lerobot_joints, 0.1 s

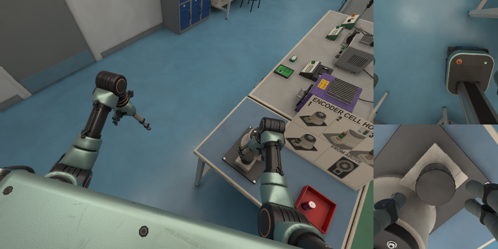R joints 18 -4 75 -4 -93 -108, 513 -205 918, -1 0 -100, -32 95 0, 65, tips 0 -42 145, 12 41 147, -12 41 147. L joints 12 24 105 26 -115 97, 459 345 1060, 0 0 -100, 0 -100 0, 126, tips 0 75 145, 12 -74 147, -12 -74 147. Torso joints 915. Base. Camera 123 18 1664, 54 13 -83, 24 -97 0
{"right_j1.pos": 17.6, "right_j2.pos": -4.3, "right_j3.pos": 75.0, "right_j4.pos": -4.1, "right_j5.pos": -92.8, "right_j6.pos": -107.8, "right_grip.pos": 52, "right_thumb_x.pos": 0.0, "right_thumb_y.pos": -42.0, "right_thumb_z.pos": 145.4, "right_index_x.pos": 11.5, "right_index_y.pos": 40.6, "right_index_z.pos": 146.5, "right_middle_x.pos": -11.5, "right_middle_y.pos": 40.6, "right_middle_z.pos": 146.6, "left_j1.pos": 11.8, "left_j2.pos": 23.9, "left_j3.pos": 105.2, "left_j4.pos": 26.2, "left_j5.pos": -115.2, "left_j6.pos": 96.8, "left_grip.pos": 100, "left_thumb_x.pos": 0.0, "left_thumb_y.pos": 75.1, "left_thumb_z.pos": 145.4, "left_index_x.pos": 11.5, "left_index_y.pos": -74.1, "left_index_z.pos": 146.5, "left_middle_x.pos": -11.5, "left_middle_y.pos": -74.1, "left_middle_z.pos": 146.5, "t1.pos": 915.3, "forward.pos": 0.0, "left.pos": 0.0, "turn_left.pos": 0.0}

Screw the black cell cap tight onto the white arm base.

{"right_j1.pos": 14.3, "right_j2.pos": -5.3, "right_j3.pos": 84.5, "right_j4.pos": -5.2, "right_j5.pos": -99.1, "right_j6.pos": -96.7, "right_grip.pos": 52, "right_thumb_x.pos": 0.0, "right_thumb_y.pos": -42.5, "right_thumb_z.pos": 145.4, "right_index_x.pos": 11.5, "right_index_y.pos": 41.5, "right_index_z.pos": 146.5, "right_middle_x.pos": -11.5, "right_middle_y.pos": 40.9, "right_middle_z.pos": 146.6, "left_j1.pos": 11.7, "left_j2.pos": 23.9, "left_j3.pos": 105.3, "left_j4.pos": 26.3, "left_j5.pos": -115.2, "left_j6.pos": 96.9, "left_grip.pos": 100, "left_thumb_x.pos": 0.0, "left_thumb_y.pos": 75.2, "left_thumb_z.pos": 145.4, "left_index_x.pos": 11.5, "left_index_y.pos": -74.1, "left_index_z.pos": 146.5, "left_middle_x.pos": -11.5, "left_middle_y.pos": -74.1, "left_middle_z.pos": 146.5, "t1.pos": 915.2, "forward.pos": 0.0, "left.pos": 0.0, "turn_left.pos": 0.0}
